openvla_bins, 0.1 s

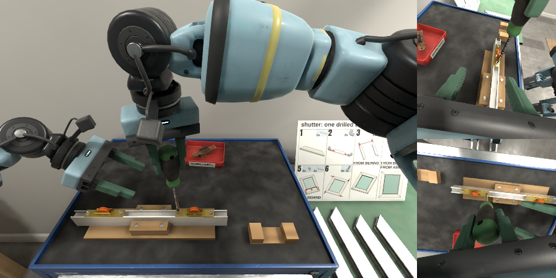R -73 47 355, 1 80 60, -94 21 -26, 34. L -172 92 433, 82 45 35, -1 63 -78, 70. Base. Head 0 38. Camera 480, 0 -79 -61

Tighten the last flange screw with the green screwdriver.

128 128 128 129 164 157 3 128 128 128 128 128 128 162 128 128 128 128 128
